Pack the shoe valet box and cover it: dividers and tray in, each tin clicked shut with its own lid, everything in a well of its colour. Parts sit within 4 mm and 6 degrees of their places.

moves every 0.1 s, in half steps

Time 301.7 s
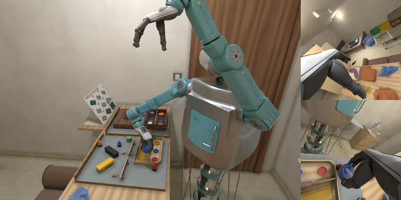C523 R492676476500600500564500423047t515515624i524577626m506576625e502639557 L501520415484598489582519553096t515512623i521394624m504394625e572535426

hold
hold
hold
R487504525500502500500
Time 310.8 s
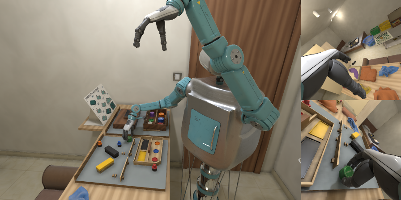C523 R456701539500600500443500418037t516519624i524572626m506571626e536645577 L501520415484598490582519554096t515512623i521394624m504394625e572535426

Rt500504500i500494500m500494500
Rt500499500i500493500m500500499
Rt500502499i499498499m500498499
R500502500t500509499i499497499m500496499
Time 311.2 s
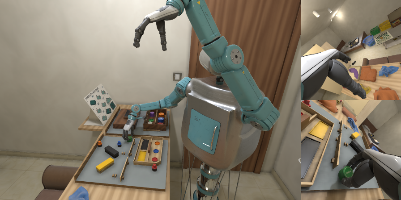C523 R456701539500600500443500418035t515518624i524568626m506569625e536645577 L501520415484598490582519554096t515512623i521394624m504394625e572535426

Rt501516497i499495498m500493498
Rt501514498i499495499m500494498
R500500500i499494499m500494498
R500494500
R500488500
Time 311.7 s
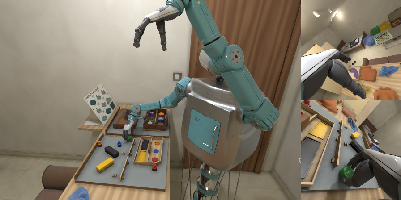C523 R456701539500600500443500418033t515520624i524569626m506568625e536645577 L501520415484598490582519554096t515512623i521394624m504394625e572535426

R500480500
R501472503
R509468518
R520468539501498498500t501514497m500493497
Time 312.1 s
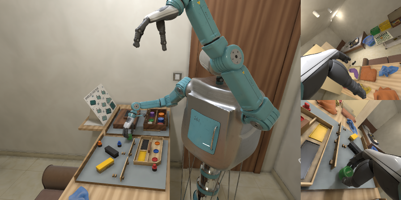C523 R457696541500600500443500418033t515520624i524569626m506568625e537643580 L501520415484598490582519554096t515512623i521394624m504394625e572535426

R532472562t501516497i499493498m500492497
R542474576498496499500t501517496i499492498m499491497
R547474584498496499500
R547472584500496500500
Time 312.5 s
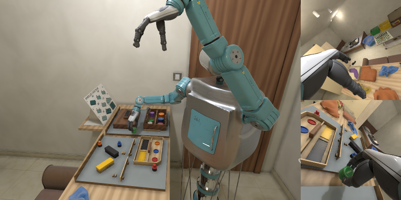C523 R465690556500600499444499417033t516520624i524568626m506568625e546639584 L501520415484598490582519554096t515512623i521394624m504394625e572535426

R545470583501496498500
R543470583501494498500
R545478583
R547488586500496500500
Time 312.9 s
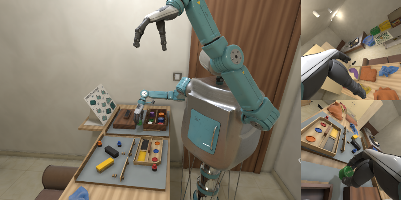C523 R475684573500600499447499415033t516520624i524568626m506568625e555635587 L501520415484598490582519554096t515512623i521394624m504394625e572535426

R548494588500496500500
R548498588503496499500
R547500586503496499500
R547502586501496498500
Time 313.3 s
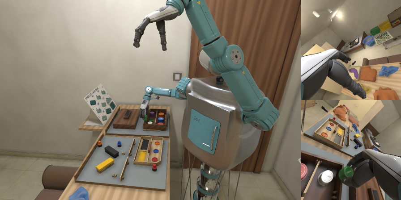C523 R485683592500600499450499413033t516520624i524568626m506568625e559632589 L501520415484598490582519554096t515512623i521394624m504394625e572535426

R548502587501496498500
R547500586501494498500
R538498573
R529500557
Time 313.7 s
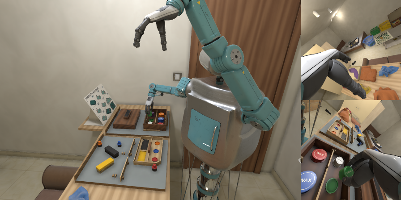C523 R495683610501600499453499412033t516520624i524568626m506568625e558628591 L501520415483598490582520554096t515512623i521394624m504394625e572535426

R517500531502498501500
R507500511t500512498i499495499m501494498
Rt500513498i499494499
Rt500514497m500493497
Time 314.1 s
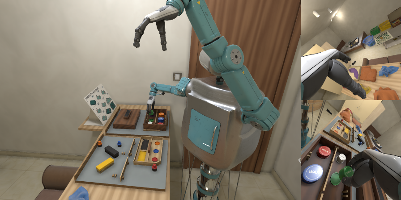C523 R497683614500600499454499411033t515520624i524568626m506568625e557627592 L501520415484598490582519554096t515512623i521394624m504394625e572535426

R498506499t500517497i499492498m500491497
R500534500497500508500
R502560501492500516500
R504564501492500518500
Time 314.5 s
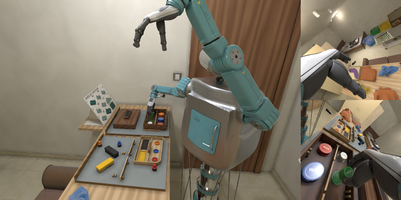C523 R497690614495600497454495411033t514520624i524568626m507568625e555630590 L501520415484598490582519554096t515512623i521394624m504394625e572535426

R504550501495500515500
R502532501499500510500
R502518501
R508508503t502517496m499491497
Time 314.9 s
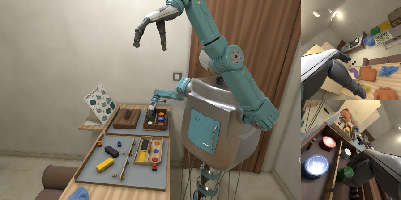C523 R497698614487599494455489412033t514520624i524568626m507568625e553634588 L501520415484598490582519554096t515512623i521394624m504394625e572535426

R511504504501500498500
R506504502504500489500
R494506498507500479500
R490508499508500477500
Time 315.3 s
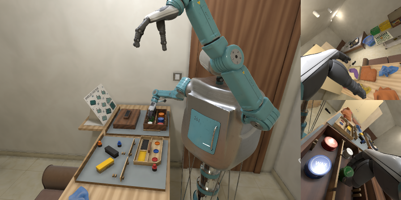C523 R498699614494600497454494411033t515521624i524568626m506568625e552633588 L501520415484598490582519554096t515512623i521394624m504394625e572535426

R492506499506500483500
R496504499
Rt502515497i499493498m500492497
R500502500t502517497m500491497
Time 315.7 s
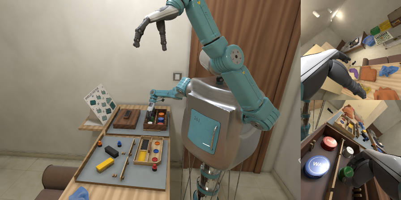C523 R497699614502600499454500411033t515520624i524568625m506568625e550632589 L501520415484598490582520554096t515512623i521394624m504394625e572535426

Ri499493498
Rt502513498i499494499m500493498
R500500500t500504500i500498500m500498500
R500500500498500499500t500499500i500501500m500501500
R500498500t500499500i500501500m500501500
R500498500t500498500i500502500m500502500
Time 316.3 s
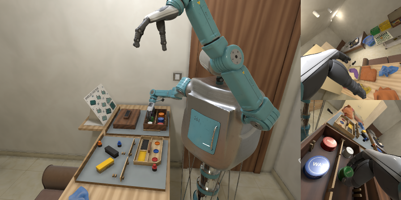C523 R497699614502600499454500411036t515518625i524570626m506569625e550632589 L501520415484598490582519554096t515512623i521394624m504394625e572535426

R500494500t500498500i500502500m500502500
R500488500t500495500i500507500m500508500
R500468500i500508500m500508500e518484508
R500454500t500498500
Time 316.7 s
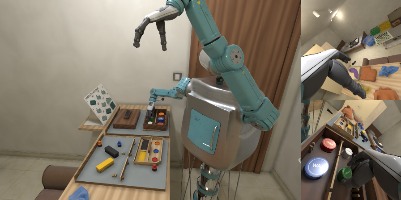C523 R497696614502600499454500411046t515515625i524575626m506576626e551630590 L501520415484598490582519554096t515512623i521394624m504394625e573534426

R500466500t500501500
hold
hold
hold
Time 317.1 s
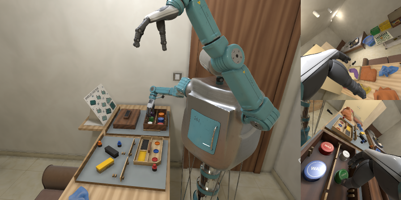C523 R497691614502600499454500411048t515515625i524578626m506578626e553629591 L501520415484598490582520554096t515512623i521394624m504394625e573534426

R494494475500506500500t500504500i500497500m500497500
R487488447500514500500t500509500i500491500m500491500
R481484421500520500500t500513500i500487500m500488500
R476484405499522502500t500503499i499498499m500498499
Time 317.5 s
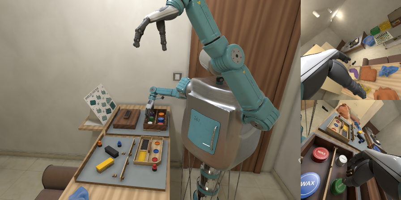C523 R495689604502600499446500416033t515522625i524571626m506571626e561632589 L501520415484598490582519554096t515512623i521394624m504394625e573534426

R474488398499524502500t501508498i499496499m500496498
R472496397499524502500t500503500i500497500m500496500
R472500397499524502500t500502500i500497500m500498500
R473500395499524502500t500506499i500496500m500497500
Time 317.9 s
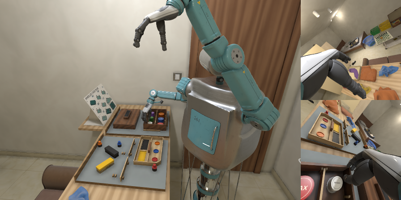C523 R489688582501600500432501426024t515528624i524567625m506566625e570638583 L501520415484598490582519554096t515512623i521394624m504394625e573534426

R473502395497524501500t500501500i500498500m500498500
R473504395497526501500t500504500i500498500m500497500
R474506398500526500500t500498501m500499501
R474508398500524500500t500502500i500498500m500499500
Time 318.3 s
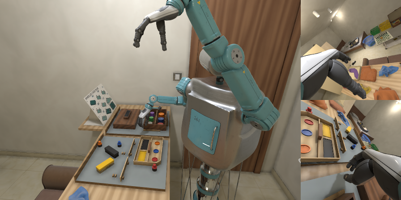C523 R483689560501600500420501440019t515531624i524565625m506564625e571644578 L501520415484598489582520554096t515512623i521394624m504394625e573534426

R472508397497524501500t500498500i500501500m500501500
R474508398497524501500i500501500
R474508398500524500500i500501500
R474508398500524500500
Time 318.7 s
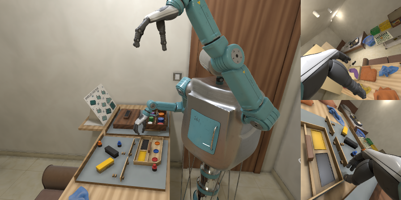C523 R478691538501600499411500455021t515529624i524565625m506565625e566653569 L501520415484598489582520554096t515512623i521394624m504394625e573534426

R472506397500526500500
R472504397500526500500
R474502398500524500500
R474502398500524500500e456534419
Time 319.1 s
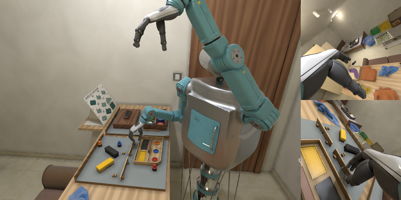C523 R472692516501600499404500472021t515529624i524565625m506565625e557664552 L501520415484598489582520554096t515512623i521394624m504394625e573534426

R473502400502524501500e448524431 Le495502496
R471502399502524501500e440516441
R472500397500524500500e435510444
R474498398500524500500e433504437 Le502498501
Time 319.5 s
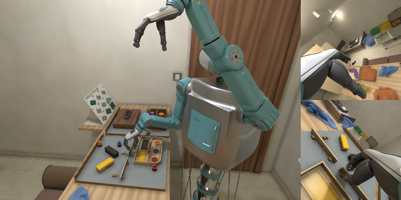C523 R466692494501600500400500490021t515529624i524565625m506565625e544668538 L501520415483598489582520554096t515512623i521394624m504394625e572535425

R474498398500524500500e431498436
R474498398499524502500e425490440
R478498412499520502500e430484452
R482498435500516500500e449484457
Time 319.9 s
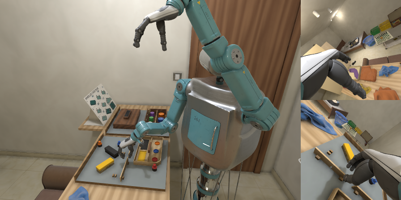C523 R460692473500600500400500507021t515529624i524565625m506565625e529666525 L501520415484598490582519554096t515512623i521394624m504394625e573535426

R491500465 Le500500500
R496500486498502499500
hold
hold
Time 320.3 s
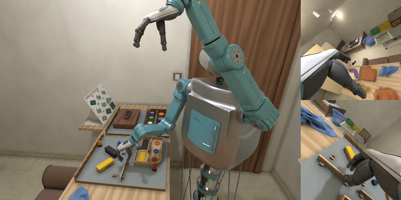C523 R459691468500600500401500511021t515529624i524565625m506565625e526665521 L501520415484598490582519554096t515512623i521394624m504394625e573535426

R501524503t500502500i500498500m500498500
R501546503t500504500i500496500m500496500
R502548501i500496500m500496500e504502514
R500536500t500503500i500495500m500495500e497498514
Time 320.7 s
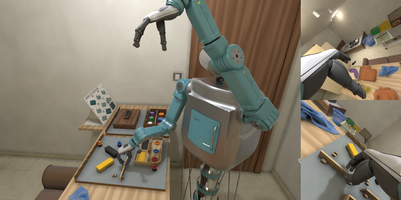C523 R459699468500600500401500511015t515532624i524562625m506562625e527666523 L501520415484598490582519554096t515512623i521394624m504394625e573534426

R499518502t500503500i500495500m500495500 Le496502499
R500506500t500503500i500495500m500495500
Rt500503500i500495500m500495500
Rt500503500i500495500m500495500
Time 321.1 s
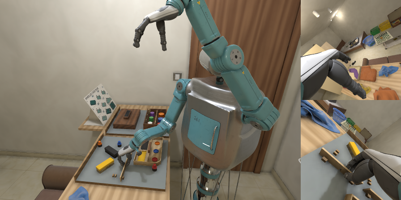C523 R459701469500600500401500511007t516535624i524556625m506557625e527666524 L501520415484598490582519554096t515512623i521394624m504394625e572535426

Rt499503500i500495500m500495500
Rt499503500i500495500m500495500
Rt500503499i499498499m500499499
Rt501509497i498496498m500497498
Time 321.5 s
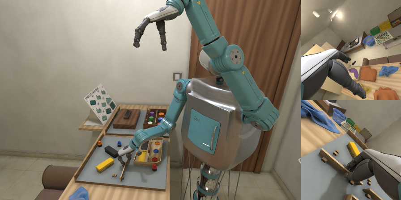C523 R459701469500600500401500511002t515536625i524553626m506553626e527666524 L501520415484598490582519554096t515512623i521394624m504394625e572535426

Rt502516494i498494496m499494496
Rt502516494i498493497
Rt502516494i498491496m499492496
Rt502515495i498491497
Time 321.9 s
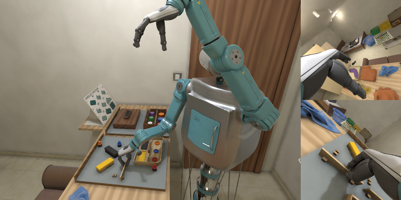C523 R459701469500600500401500511000t515538623i523553625m506553625e527666524 L501520415484598490582519554096t515512623i521394624m504394625e572535426

R500498500
R500488500
R500474500
R500454500
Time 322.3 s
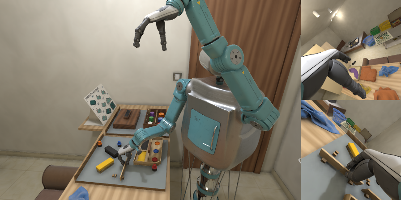C523 R459698469500600500401500511000t515538624i524553626m506553625e527666524 L501520415484598490582519554096t515512623i521394624m504394625e572535426

R501442503500502500500
R502446520500506500500
R500460542500512500500
R500478572501518498500
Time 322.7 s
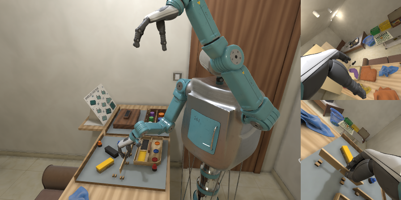C523 R459688473500600500401500515000t515538624i524553625m506553625e525665524 L501520415484598490582519554096t515512623i521394624m504394625e572535426

R503490596501524498500
R506496606501526498500e521502560
R508496606500528500500e523500561
R510494605500528500500
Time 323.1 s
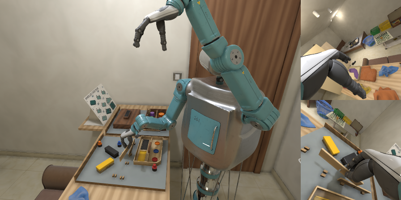C523 R460686494500600499406501533000t515538624i524553625m506553625e530665536 L501520415484598490582519554096t515512623i521394624m504394625e573535426

R513494604501528498500
R515494603501528498500
R517494603501528498500
R519492604500528500500
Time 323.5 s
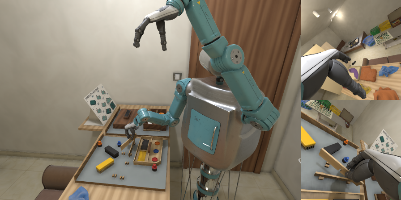C523 R464684516501600498415502552000t515538624i524553625m506553625e537665546 L501520415484598490582519554096t515512623i521394624m504394625e573534426

R522492603500528500500
R526492602501526498500
R529492601501528498500e539488539
R529492601500528500500
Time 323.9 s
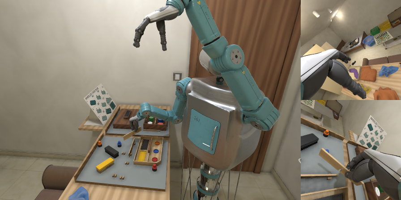C523 R469683538501600497427503568000t515538624i524553625m506553625e546663555 L501520415483598490582520554096t515512623i521394624m504394625e572535426

R531492600500528500500
R536496599501528498500
R538498598501528498500
R538500598500528500500
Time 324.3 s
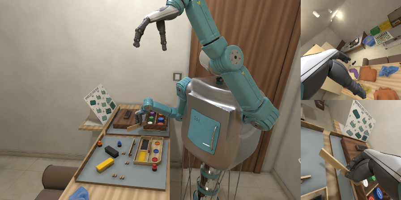C523 R476681560501600496443504582000t515538624i524553625m506553625e555661559 L501520415483598490582520554096t515512623i521394624m504394625e572535425

R541500597500528500500e541488516
R545500596500528500500e539488516
R548500595500528500500e537488511 Le505496504
R548500593500528500500e533490509
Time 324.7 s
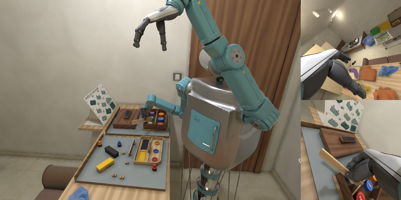C523 R486682580500600495461504592000t515538624i524553625m506553625e564659562 L501520415484598490582519554096t515512623i521394624m504394625e573534426

R549500591501528498500 Le497502497
R553500590501528498500
R556498589500528500500
R558500590500528500500
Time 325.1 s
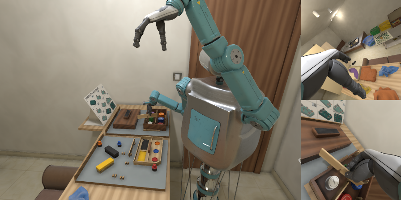C523 R497681600500600495481505598000t515538624i524553625m506553625e570657563 L501520415484598490582519554096t515512623i521394624m504394625e573535426

R559500588500526500500
R561500587500526500500e521486512
R560500582500526500500e518484515
R554498570500522500500
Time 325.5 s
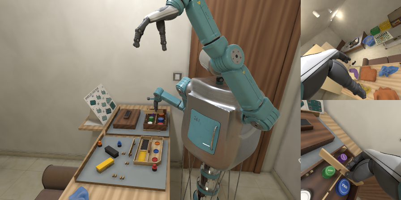C523 R510682618498600494500506600000t515538624i524553625m506553625e574654566 L501520415484598490582519554096t515512623i521394624m504394625e573534426

R541498552502518501500
R524500529
hold
R502500501501500498500
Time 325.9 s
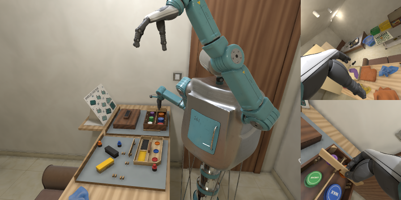C523 R515681626497600494508506599000t515538624i524553625m506553625e575653567 L501520415484598490582519554096t515512623i521394624m504394625e573534426

hold
hold
R498512499501500509500
R498524499499500515500
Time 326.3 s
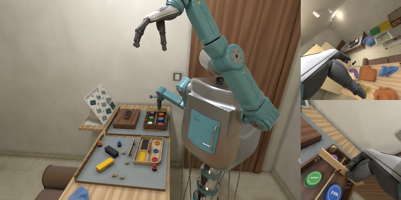C523 R515682626496600495508506600000t515538624i524553625m506553625e575653566 L501520415484598490582519554096t515512623i521394624m504394625e573534426

R499526502492500512500
R501522504484500505500
R503514503487500502500
R506506502
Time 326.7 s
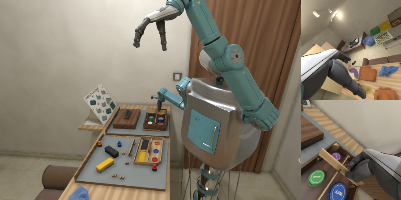C523 R515687626491599487508514599000t515538624i524553625m506553625e575654565 L501520415484598490582519554096t515512623i521394624m504394625e573534426

R504508499499500496500
R500512500499500491500
R496516501499500491500
R497518501500500494500
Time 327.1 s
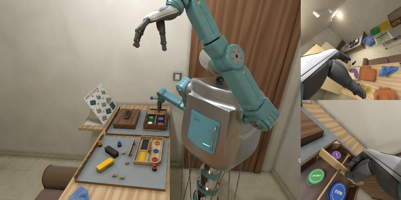C523 R515689626495599486508515599000t516538624i524553626m506553625e574654566 L501520415484598490582519554096t515512623i521394624m504394625e573534426

R499512504
R500504506501500498500
R499502502509500499500
R500504494520500498500
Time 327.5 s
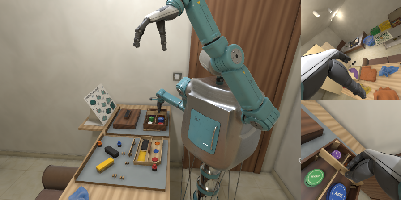C523 R515691627497599488509512599000t515538624i524553625m506553625e573654565 L501520415484598490582519554096t515512623i521394624m504394625e573534426

R500508487524500498500
R499510485522500497500
R499508491513500498500
hold
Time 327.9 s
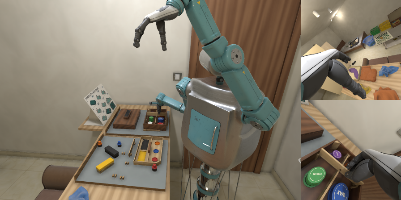C523 R515692625499600503509497600000t515538624i524553626m506553625e576656560 L501520415484598490582519554096t515512623i521394624m504394625e573534426

hold
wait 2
R497502501
R497506503502500501500
R497510503
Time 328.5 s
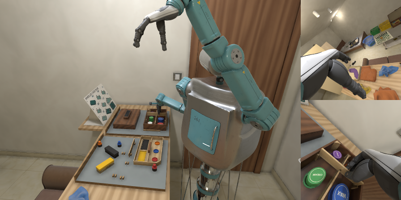C523 R515693625498600503509497600000t515538624i524553626m506553625e576657560 L501520415484598490582519554096t515512623i521394624m504394625e573534426

R499512502
R500512500
R498512499
R498512499
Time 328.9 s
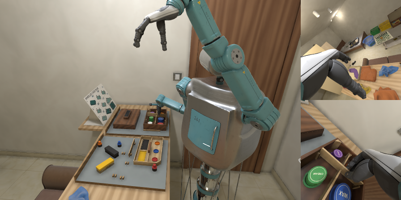C523 R515696625498600504509496600000t515538624i524553625m506553625e575657559 L501520415484598490582520554096t515512623i521394624m504394625e573534426

R500512500
R500512500
R500512500
R500512500e502498501
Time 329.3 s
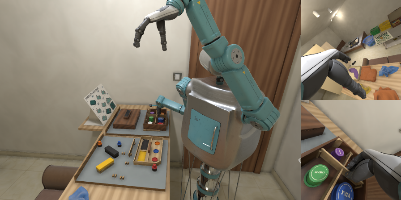C523 R515698625498600504509496600000t515538624i524553625m506553625e575658559 L501520415484598490582519554096t515512623i521394624m504394625e573534426

R500510500e504498501
hold
hold
hold
